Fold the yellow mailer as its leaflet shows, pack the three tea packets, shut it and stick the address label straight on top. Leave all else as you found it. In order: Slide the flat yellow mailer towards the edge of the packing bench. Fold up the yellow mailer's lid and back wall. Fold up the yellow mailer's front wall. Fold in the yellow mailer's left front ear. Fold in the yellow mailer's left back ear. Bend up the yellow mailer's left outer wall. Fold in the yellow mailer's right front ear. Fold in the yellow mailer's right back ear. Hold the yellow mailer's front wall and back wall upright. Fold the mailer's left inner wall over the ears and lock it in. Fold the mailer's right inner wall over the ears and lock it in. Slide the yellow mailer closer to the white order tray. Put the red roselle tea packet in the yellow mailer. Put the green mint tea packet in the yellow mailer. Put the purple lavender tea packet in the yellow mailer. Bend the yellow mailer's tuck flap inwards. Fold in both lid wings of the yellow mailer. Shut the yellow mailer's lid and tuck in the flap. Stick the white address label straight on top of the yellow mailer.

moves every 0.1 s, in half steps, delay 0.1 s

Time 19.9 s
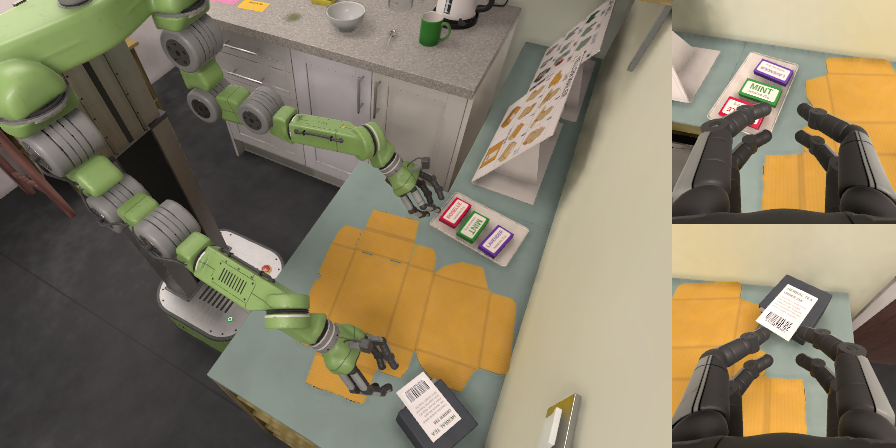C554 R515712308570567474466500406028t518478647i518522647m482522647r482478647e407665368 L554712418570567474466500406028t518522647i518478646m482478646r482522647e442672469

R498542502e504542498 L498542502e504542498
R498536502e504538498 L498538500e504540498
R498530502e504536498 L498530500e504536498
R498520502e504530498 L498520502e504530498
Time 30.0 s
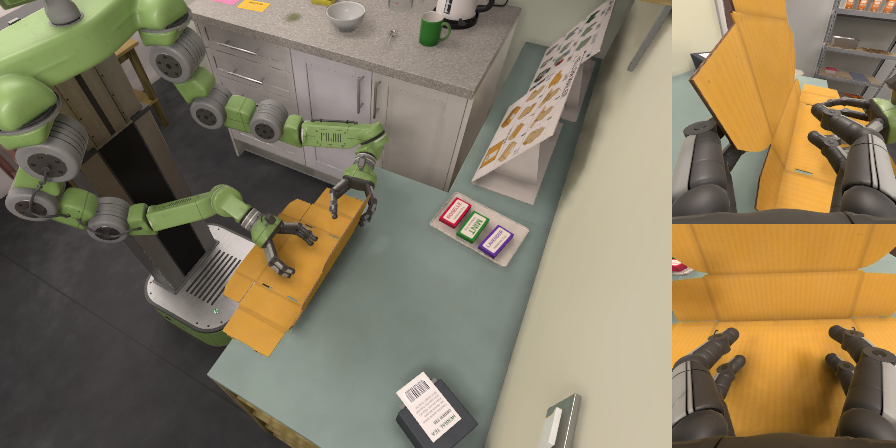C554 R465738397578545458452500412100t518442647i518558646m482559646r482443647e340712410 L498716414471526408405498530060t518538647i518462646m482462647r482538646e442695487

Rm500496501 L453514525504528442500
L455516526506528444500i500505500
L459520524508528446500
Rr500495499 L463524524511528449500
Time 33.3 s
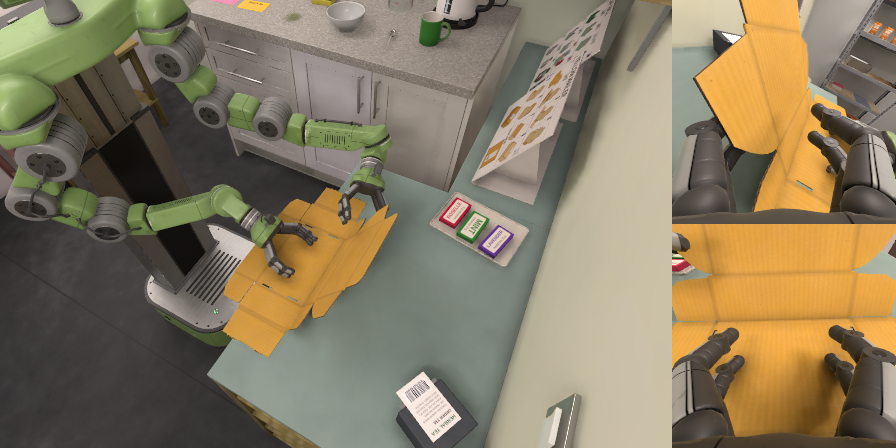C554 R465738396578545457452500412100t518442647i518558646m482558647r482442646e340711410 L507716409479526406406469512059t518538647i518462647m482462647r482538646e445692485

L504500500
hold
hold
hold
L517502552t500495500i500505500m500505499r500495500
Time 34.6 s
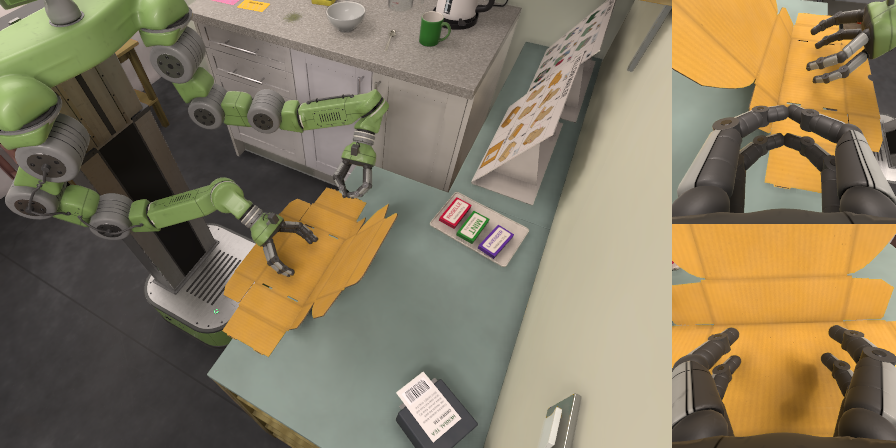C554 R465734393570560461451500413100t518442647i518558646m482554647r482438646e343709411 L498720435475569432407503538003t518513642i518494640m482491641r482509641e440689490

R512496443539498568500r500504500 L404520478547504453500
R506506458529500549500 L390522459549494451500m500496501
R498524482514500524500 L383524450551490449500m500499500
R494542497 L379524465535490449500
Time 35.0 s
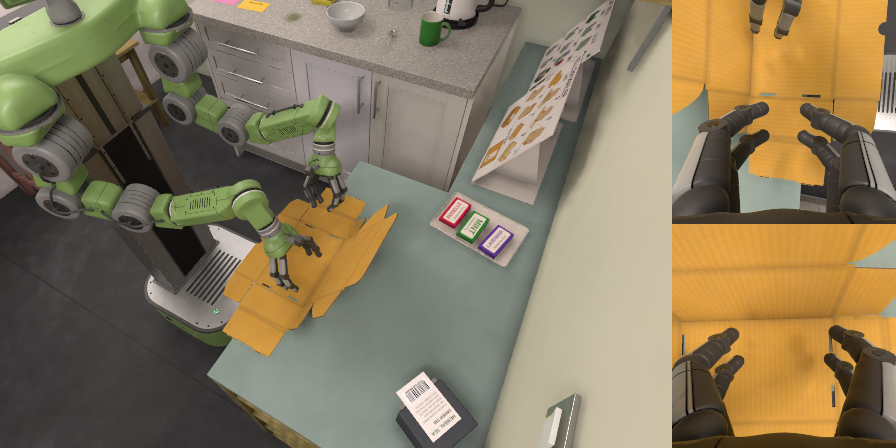C554 R467735383539589478452500412100t518442647i518558646m482558647r482442646e366696407 L479726431502592461412520544034t518525647i518475647m482475647r482525647e417697486

R496542502 L382522498513492451500
R498528504 L385522520501494454500
R498528504r500500501 L391524525496494457500
L408540517494494461500
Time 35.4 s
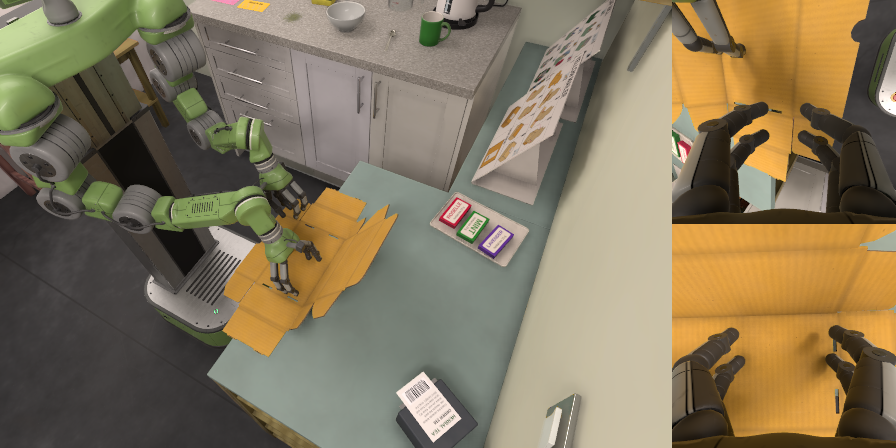C554 R467739383539589479452500412100t518442647i518558646m482560646r482443646e367697407 L455730431537589472421546541035t518525647i518475647m482474647r482525647e390710495

Rm500498501r500498501 L431562507493496467500
L477568492494498477500
Rm500497502r500497501 L527558473495500487500
L539536472
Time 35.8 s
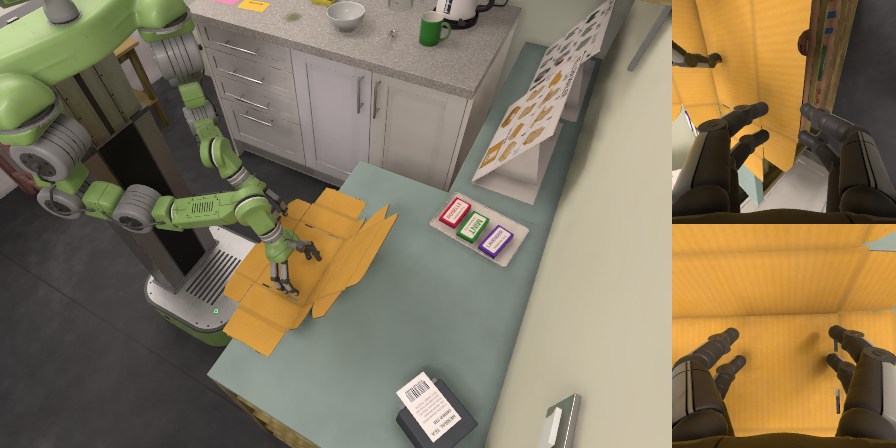C554 R467739383539589479452501412100t518442647i518558646m482560646r482444646e368697407 L445742431555578470432563537036t518527647i518475647m482474647r482527647e379715516

Rm500495502r500497501 L526514483498500498500r500498500
Rm500494502r500497501 L509504495
Le500518498
Re496508502 Le502518496
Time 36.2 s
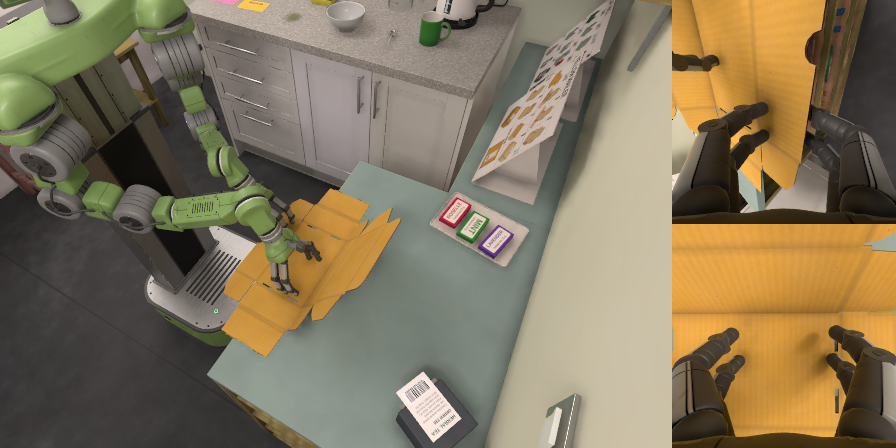C554 R467739383539590479452500412100t518442647i518558646m482560646r482442647e368697407 L449745428557576469433564537035t518526647i518475647m482474647r482526647e380717513

Rm500494501e496516502 Le502510496
Rm500493501r500497500
hold
hold
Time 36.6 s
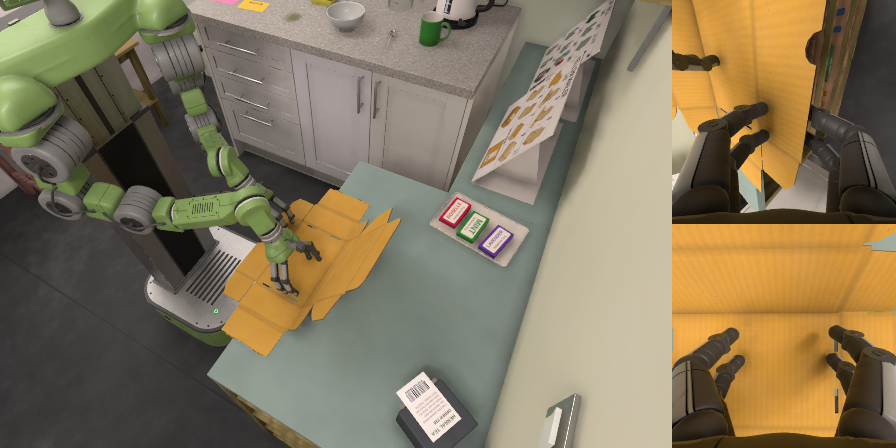C554 R467739383539590479452500412100t518442647i518558646m482560646r482442647e368698407 L449745428557576469433564537035t518526647i518475647m482474647r482526647e380719513

Rm500493502
hold
Rm500492502
L500502498
hold
Rm500491501 L502502500
hold
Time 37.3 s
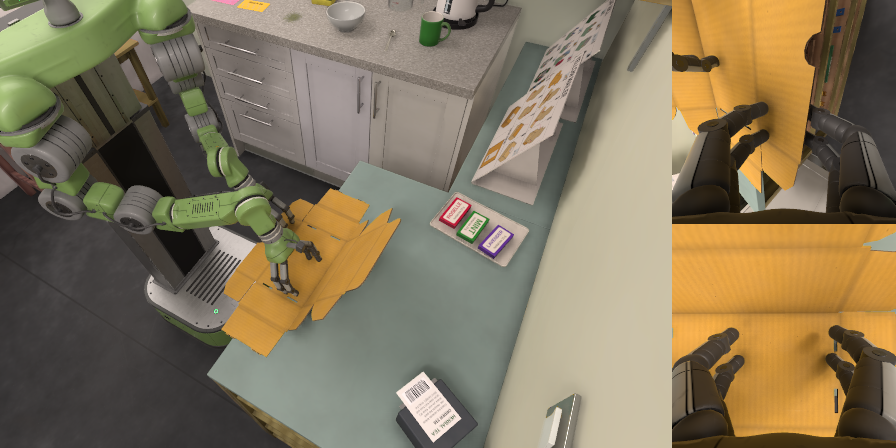C554 R467739383539590479452500412100t518442647i518558646m482559646r482442647e368698407 L449745428556576469433564537035t518526647i518475647m482474647r482526647e380719513

L506490503497502506500t500502500i500497500m500498500r500502500
L515460510490506521500
Rm500491502 L527432511484510537500t500502500m500498500
L545420497490512541500
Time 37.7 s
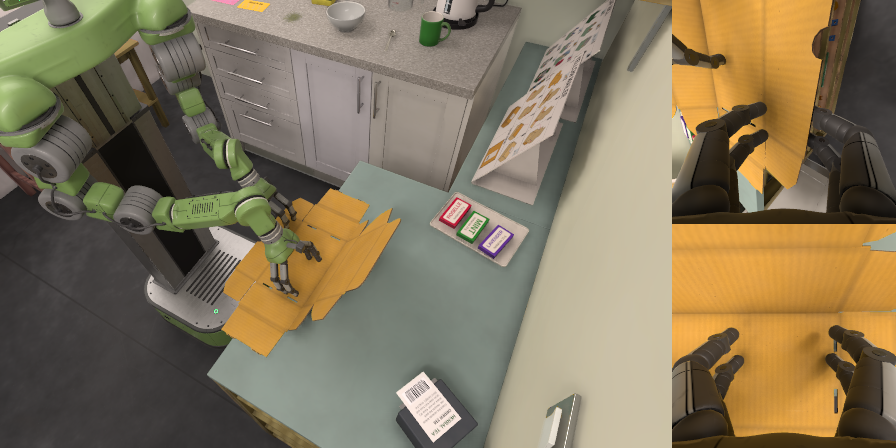C554 R467739383539590479452500412100t518442647i518558646m482559646r482441647e368698407 L451740429548580464428559536041t518529647i518472647m482473647r482527647e379718511

Rm500490502r500499500 L561428476500510542500t500497499
L579448460510508539500
L587472453516506536500t500494499e631442397
Rr500501501 L589502451517504530500t500495498i500504499m500504499r500495499
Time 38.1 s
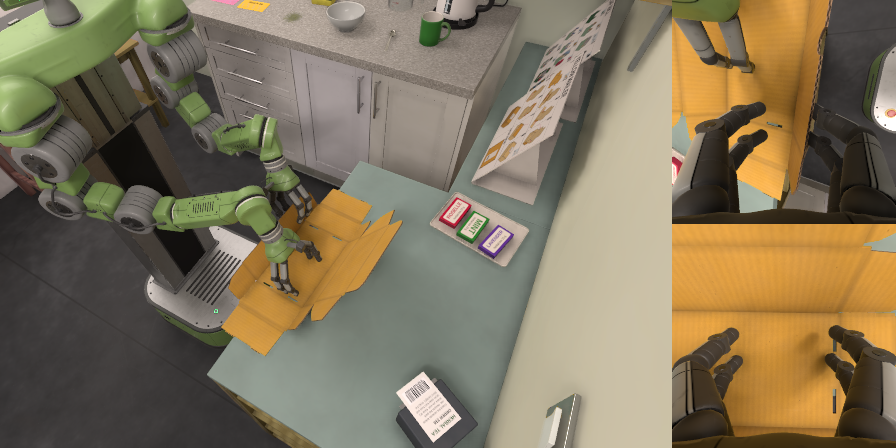C554 R467739383539589478451500413100t518442647i518558646m482558646r482440646e368698407 L463729424521591463417536542045t518532647i518472647m482472647r482530647e394710492

Rr500502501 L579522458512502521500t500492498i500510497m500510497r500487497
Rm500491502 L545520474507500511500t500490497i500516495m500516495r500481495
Rr500503501 L517508492t500500501i500497501m500496501r500497500
Rr500504501
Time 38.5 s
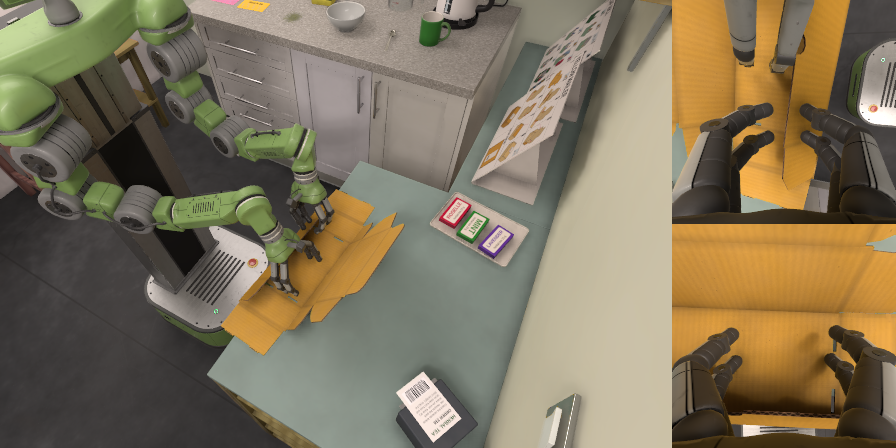C554 R467739383539590478451500413100t518442647i518558646m482558646r482439646e368697407 L475731417507595471413520545024t518523645i518483644m482483644r482527646e414702478

L494496503
Rr500505501 L472484515
L451476527i500498500
Rr500506501 L438484536
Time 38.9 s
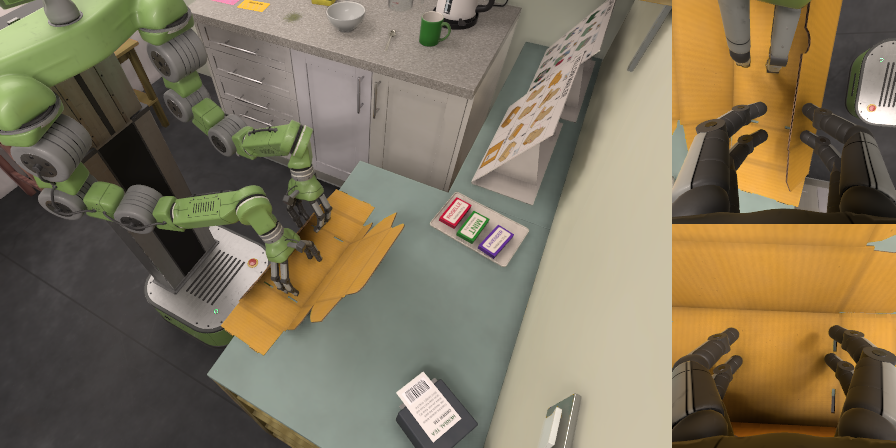C554 R467739383539590478451500413100t518442647i518558646m482558646r482440646e368697407 L471729420508595470413521545039t518528647i518473647m482472647r482528647e412702479

L440488540
L453476543
Rr500507502 L473464549502500498500
L502474562511498491500e480490518
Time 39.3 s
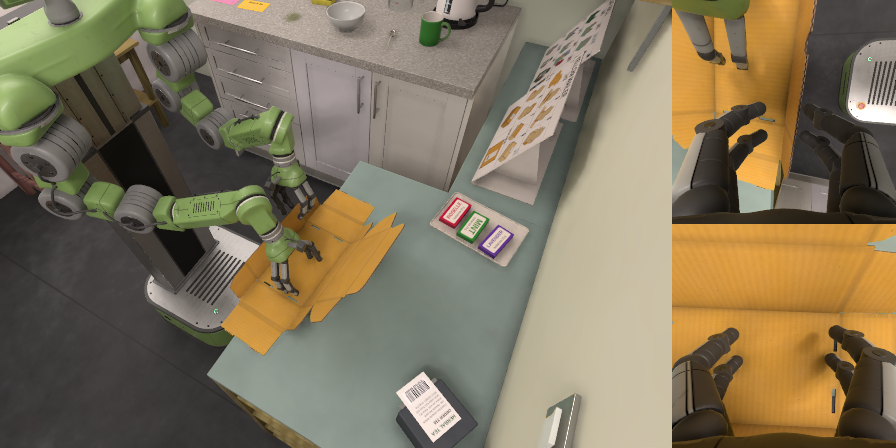C554 R467739383539590478451500413100t518442647i518558646m482558646r482440646e368697407 L461724428509595470413522545040t518528647i518472647m482472647r482528647e402702487

Rr500508502e492510501 L522490575522496484500e489504513
L534500582526496481500
Rm500490503 L531502572524496482500
Rr500509502 L518502542
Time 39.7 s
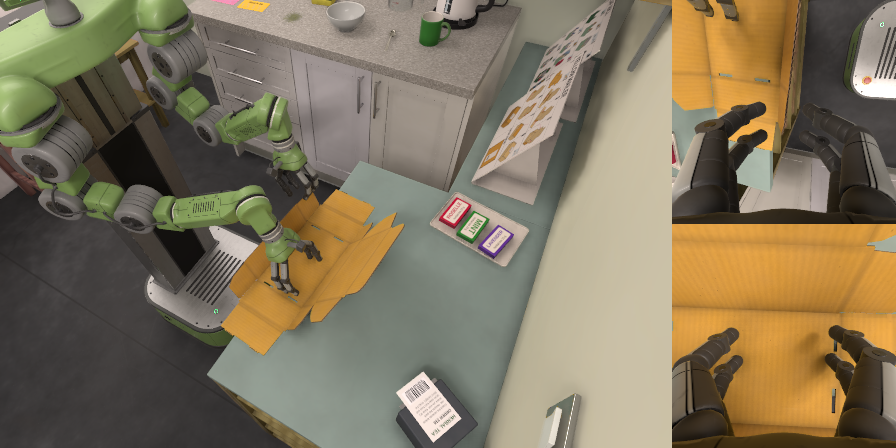C554 R467739383539590478451500413100t518442647i518558646m482558646r482440646e368697407 L465722444520597483415526546040t518528647i518472647m482472647r482528647e399702490

L505500515
Rm500490502
L500500498
Rr500509501
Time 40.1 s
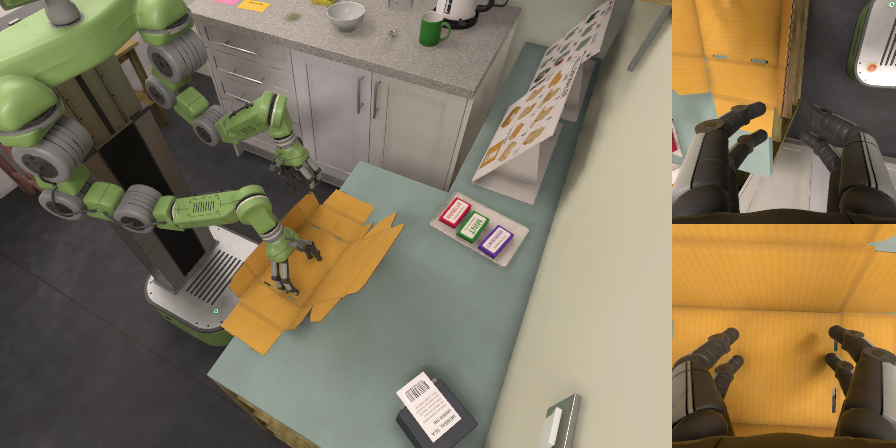C554 R467739383539590478451500413100t518442647i518558646m482559647r482441647e368697407 L467722448522597487415526547040t518528647i518472647m482472647r482528647e398702491

Rm500489501r500510501
L500500498
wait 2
Rr500511502 L543500492502502500500
L586498487502506500500
L608498485500506500500
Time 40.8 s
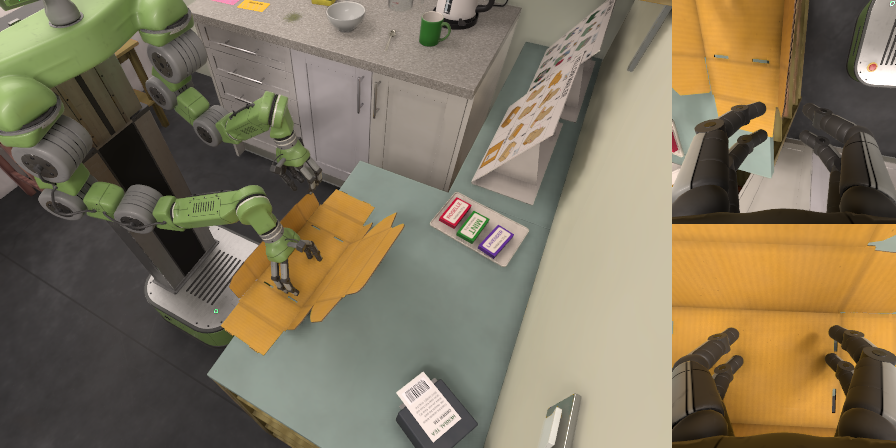C554 R467739383539589478451500413100t518442647i518558646m482559646r482441646e368697407 L470722447522597487416526547040t518528647i518472647m482472647r482528647e400702490

Rr500512502 L608500485500506500500
Rm500488502 L605502481500506500500
L603506472500506500500
Rr500512502 L597514460
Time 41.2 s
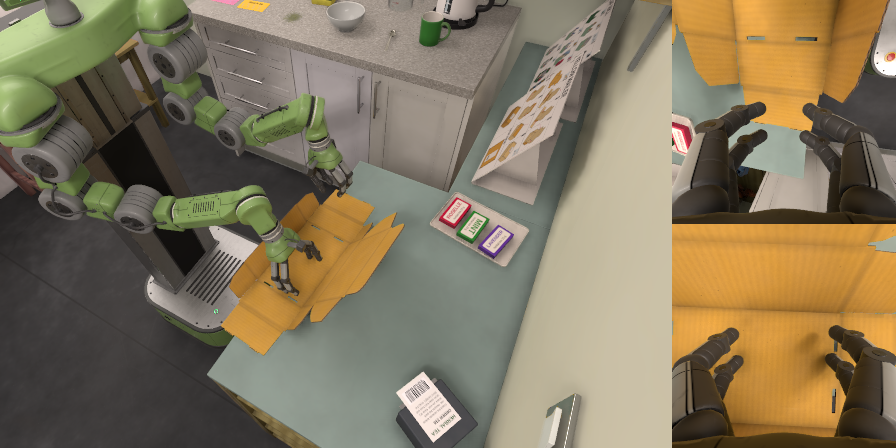C554 R467739383539590478451500413100t518442647i518558646m482559646r482441646e368697407 L492722444520597487417524551040t518528647i518472647m482472647r482528647e419698482

Rr500513502 L590524447
L585530438
L581534438
Rm500487502 L570542443
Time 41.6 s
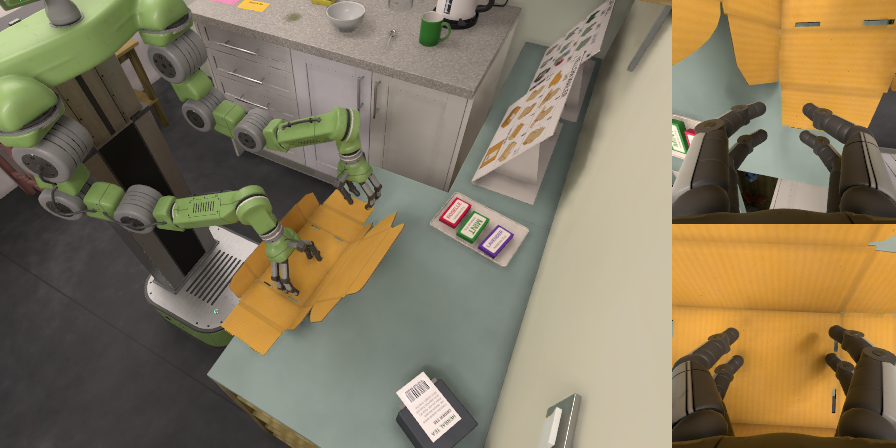C554 R467739383539590478451500413100t518442647i518558646m482559646r482441646e368697407 L511727434519597487418523552040t518528647i518472647m482472647r482528647e435694474

R494526499r500514502 L557550452
R494518499 L531554469
R494510499 L505552486
R494508501 L486536503
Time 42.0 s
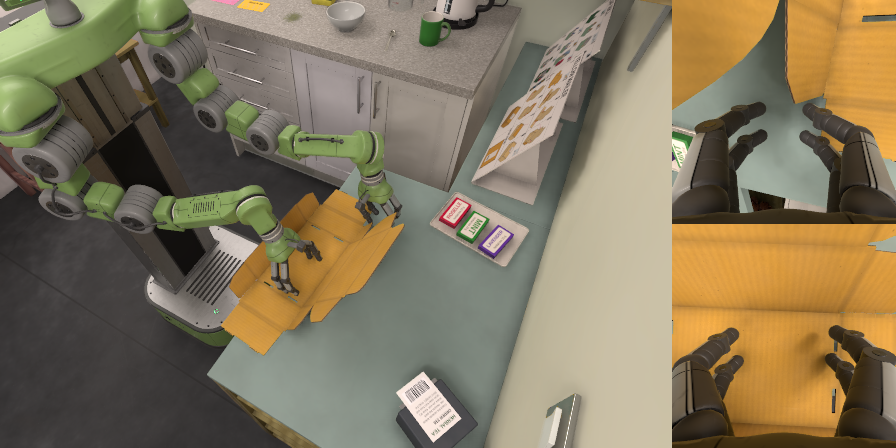C554 R467739383538590479451500413100t518442647i518558646m482559647r482441646e368697407 L523737425519597487418523552040t518528647i518472647m482472647r482528647e444691468

L477516512
L476510516r500501500
Rm500494500r500506501 L482510514500496500500t500504501r500503501
Rm500496500r500504501 L489508511500494500500t500505501r500504501
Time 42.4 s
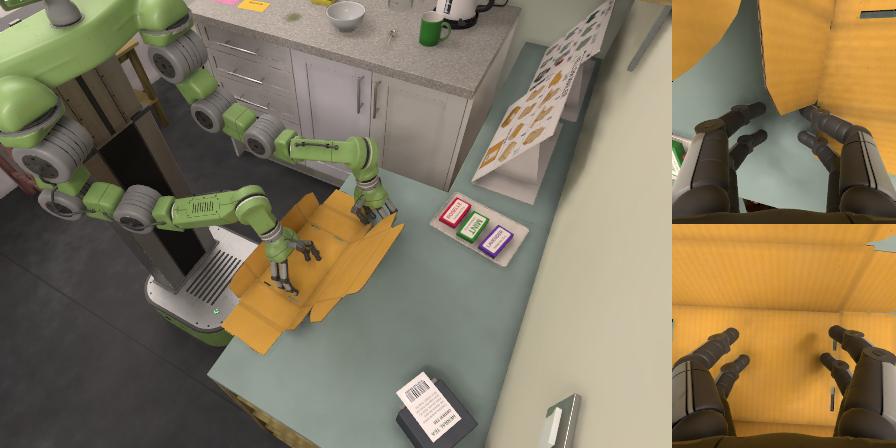C554 R467739383538590479452500412100t518442647i518558646m482553648r482448648e367697407 L520741426521597486418525552036t518524646i518472647m482472647r482525646e440695470

Rm500497500r500502501 L489508511502494500500t500507501r500505501
Rm500499500r500501500 L489508511r500506501
Rm500501500r500499500 L489508509502496500500t500507502
Rm500502500r500498500 L491508509t500508502r500507501
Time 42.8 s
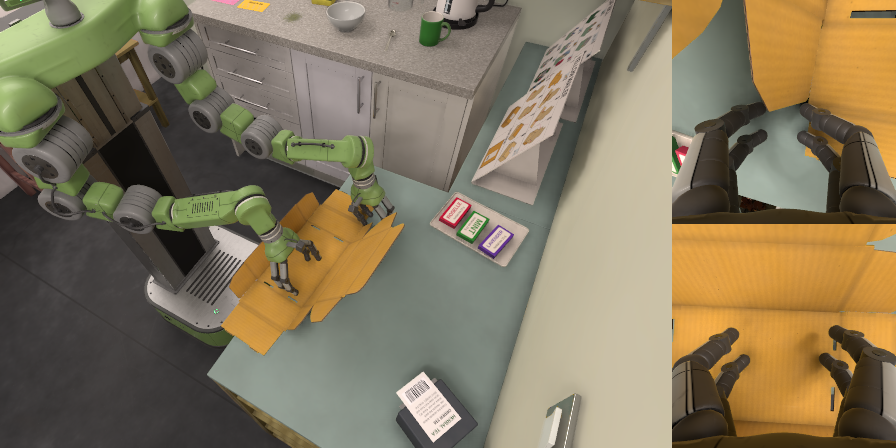C554 R467739383539590479452500412100t518442647i518558646m482551647r482449648e367697407 L518741428521597487417525549037t518525646i518472647m482472647r482525646e438697471

R498508500m500503500r500497500 L493508505500498502500t500508502r500507501
R498496500m500504500r500496500 L500498500t500509502r500508502
R498482500m500505500r500495500 L506480499
R502484500m500505499r500495499 L504440517
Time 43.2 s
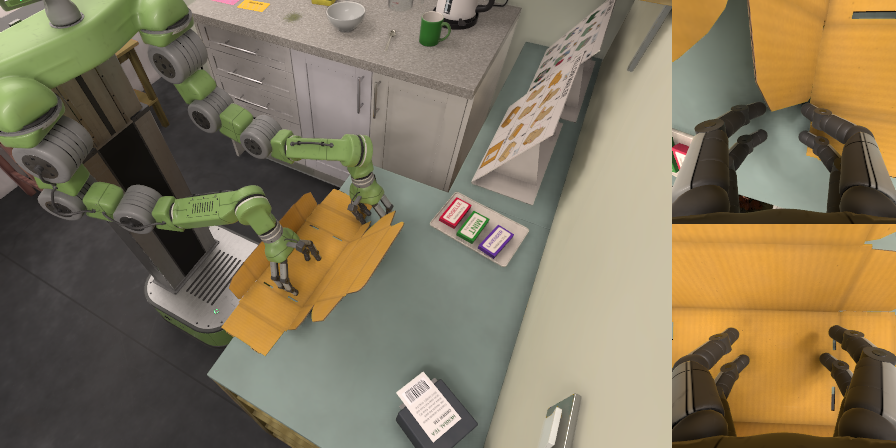C554 R466739383538590479452500412100t518442647i518558646m482553647r482447648e367697407 L517740429521597488416524548040t518528647i518472647m482472647r482528647e438697471

R504498500500504498500 L492402537t500499500r500499500
R502522500 L459404548t500495499r500496499
R498536500 L425432547e453500525
R496530500 L395468540502500502500r500497499e431520529
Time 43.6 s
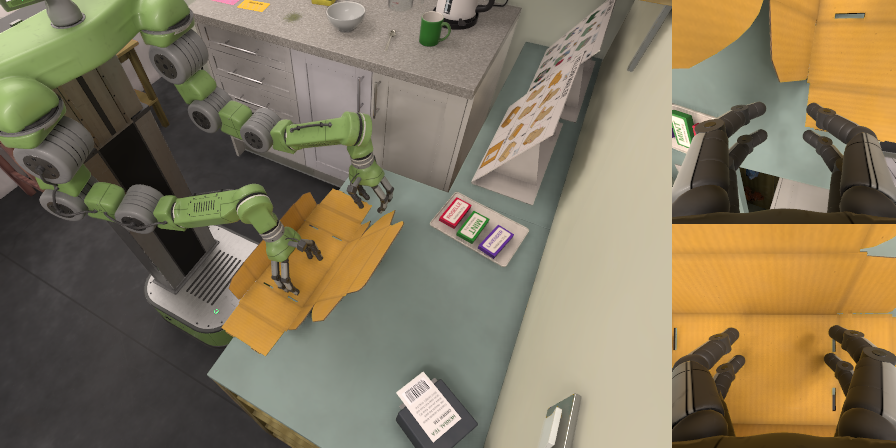C554 R468739383538590479450500413100t518442647i518558646m482558647r482442647e368697407 L515725434521597487416525548044t518531647i518472647m482472647r482531648e437692474

R496526500500500502500e500514500 L382492532504500504500e416526532
Rm500499501 L377506528t500499500
L375508527503500506500
L375506527
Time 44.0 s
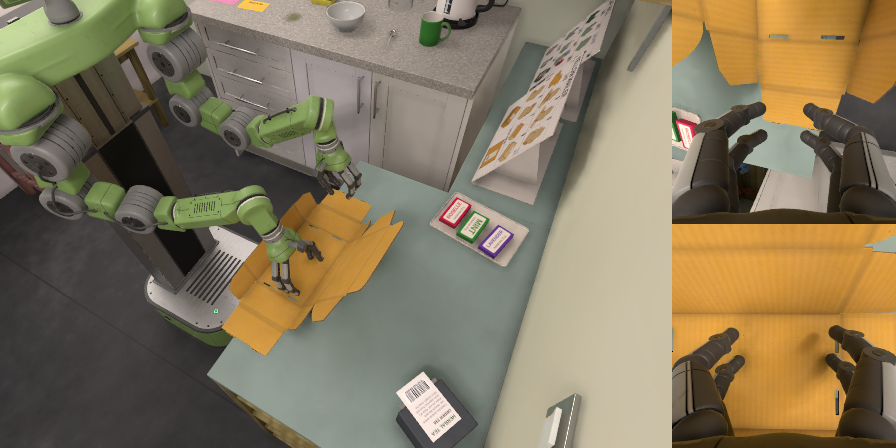C554 R468739383539590478450500413100t518442647i518558646m482559646r482442646e369697407 L492721442521597488416524548041t518529647i518472647m482472647r482528647e419697481

L383506526e407510543
Rm500498502 L426504517502500504500e443506526
Rr500499501 L471502505e481498508
Le498494500
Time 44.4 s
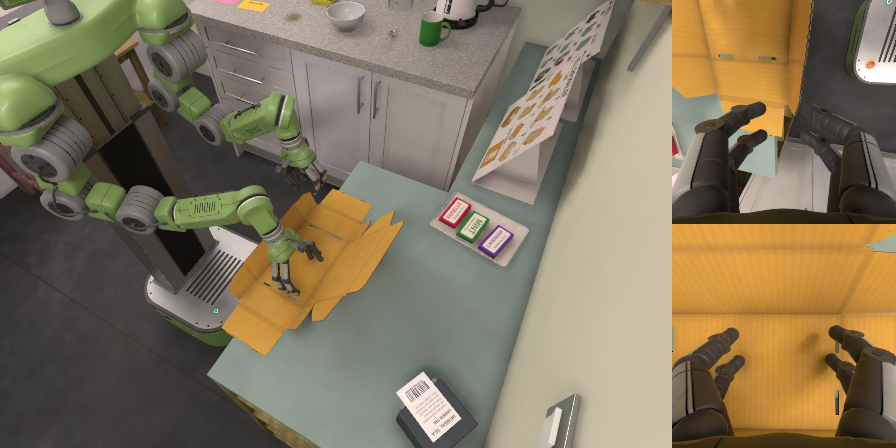C554 R468739383539590478450500413100t518442647i518558646m482559646r482442646e369698407 L469722447520597489415523548040t518528647i518472647m482472647r482528647e401700489

hold
hold
hold
Rr500499501 L513530495503502508500
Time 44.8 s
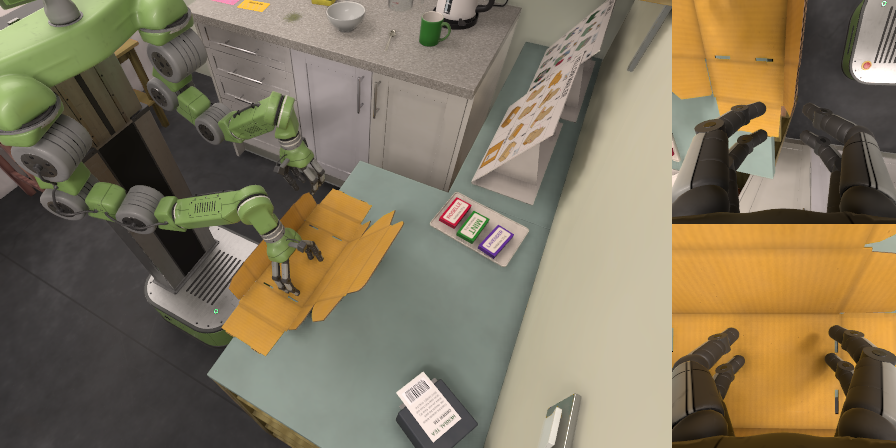C554 R468739383538590478450500413100t518442647i518558646m482558647r482442646e369698407 L469722447518598489415521548040t518528647i518472647m482472647r482528647e401699489

L525558493505506515500
Rm500498501 L527574489508506521500
L526570487507502525500
L529540487504500519500
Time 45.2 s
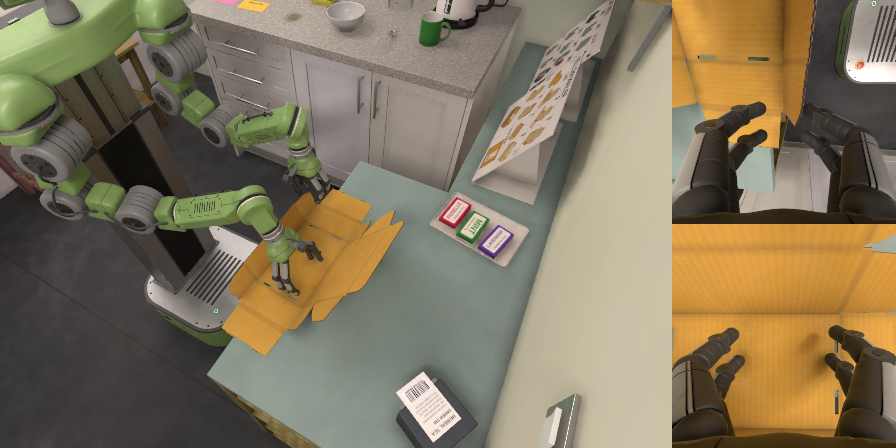C554 R468739383539590478450500413100t518442647i518558646m482558647r482442647e369698407 L472732446509599492415511551040t518528647i518472647m482472647r482528647e406700487

L536506486497500508500
L537486476491500505500
L536484467487500507500
L530486459485500507500
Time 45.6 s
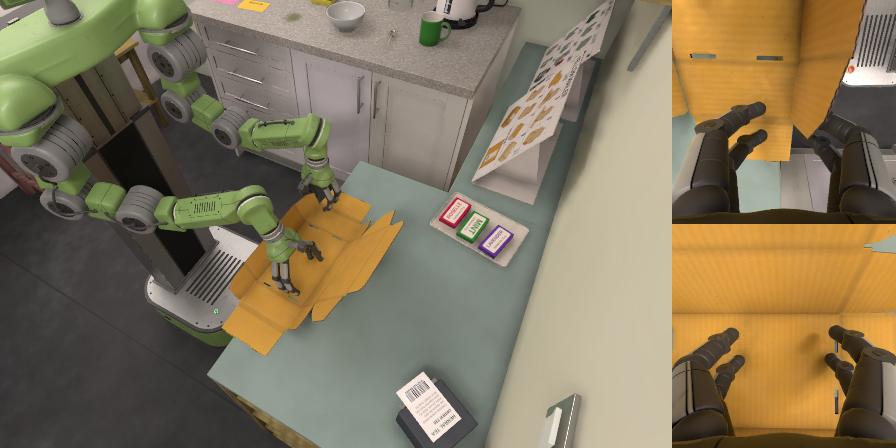C554 R468739383539590478450500413100t518442647i518558646m482558647r482442647e369698407 L479736443498600492414503552041t518529647i518472647m482472647r482528647e416697482

L523488454487500507500
L511490447489500509500t500498499
Rr500498500 L500494446491500509500t500497499
L487498448491500509500
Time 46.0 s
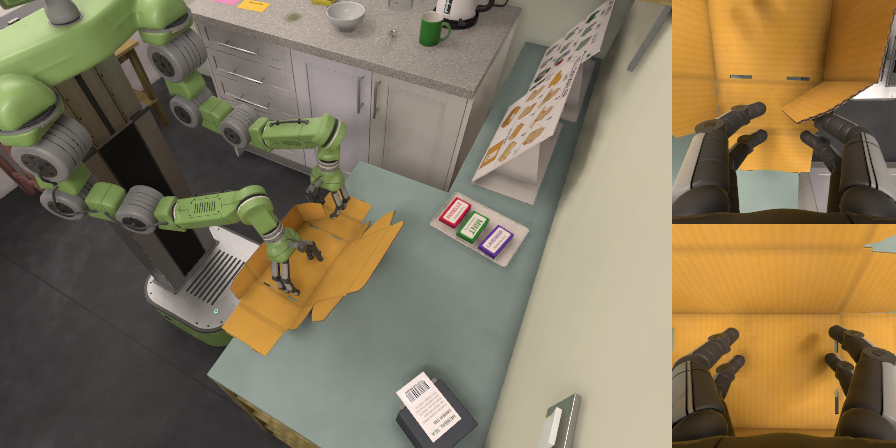C554 R468739383539590478450500413100t518442647i518558646m482558647r482442647e369698407 L483733433492598483414502552042t518530647i518472647m482472647r482528647e423693479

L477504451493500509500
L468508457503502508500
Rm500497501 L460512462511502507500
L455516471516502506500
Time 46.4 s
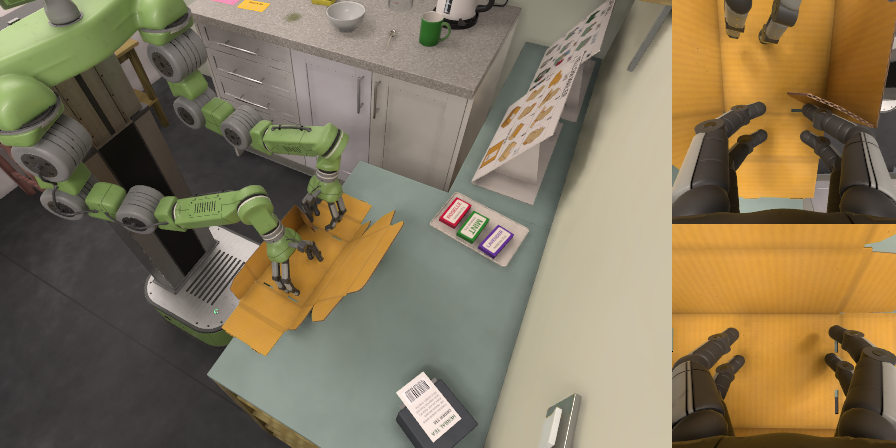C554 R468739383538590478450500413100t518442647i518558646m482558647r482442647e369697407 L479734423486597480415498552039t518527646i518472647m482472647r482528647e425691475

L456518481516502504500
L471512491510500503500
L490498499
Rm500498501 L517464510498500498500t500501501
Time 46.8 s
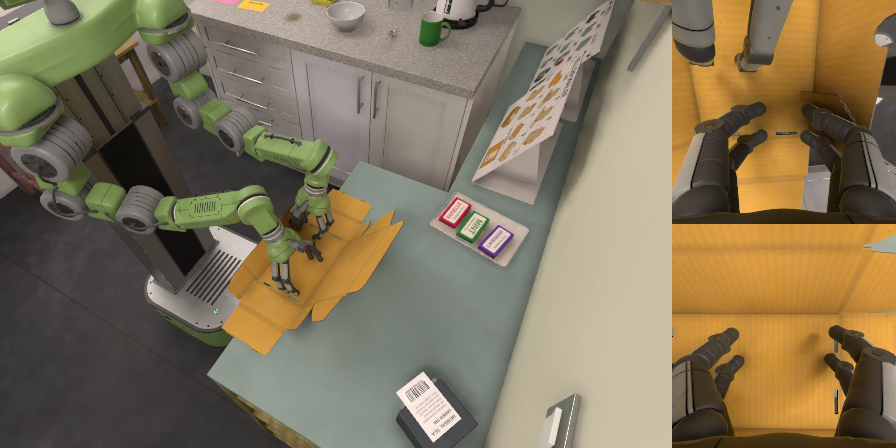C554 R468739383538590478450500413100t518442647i518558646m482558647r482442646e369697407 L471737419483598490415490552038t518526646i518472647m482472647r482528647e422690471

L536434520493500493500t500502501
L552418519484498482500
L562426520477496473500
L572458542482496478500
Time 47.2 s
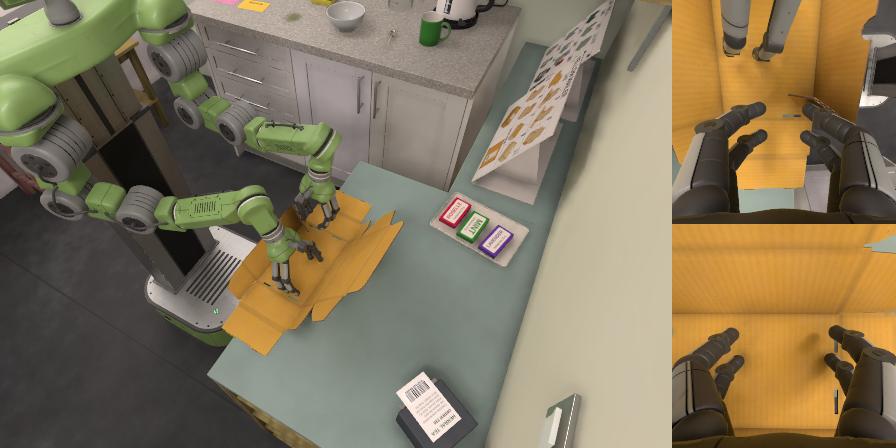C554 R468739383538590478450500413100t518442647i518558646m482558647r482442646e369697407 L477725422489598484415498552040t518528647i518472647m482472647r482528647e423685473

L579492568
Rr500499501 L586514581
L587522575
L586540541494500501500
